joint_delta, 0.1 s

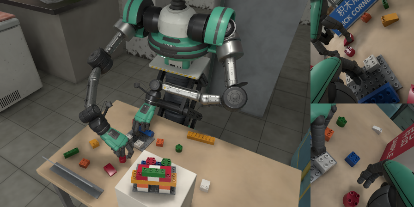R joints 63 16 -63 58 89 -70 -69, 544 -7 52, 0 0 -100, -12 99 0, 45, tips 15 17 125, 24 77 125, 6 76 125, -10 41 66, -22 39 60. L joints 50 31 -84 119 11 -85 78, 381 -7 43, 0 1 -100, -99 12 0, 44, tips 15 -17 125, 24 -76 125, 6 -76 126, -10 -40 66, -22 -39 59. Torso joints 255. Base. Camera 1020 410 812, -68 -37 -63, -47 88 0

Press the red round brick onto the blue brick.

R500500500500500500500501t500500500i500500500m500500500r500500500l500500499 L501500501501502498499501t500500500i500500501m500500500r500500500l500500500 B500500500
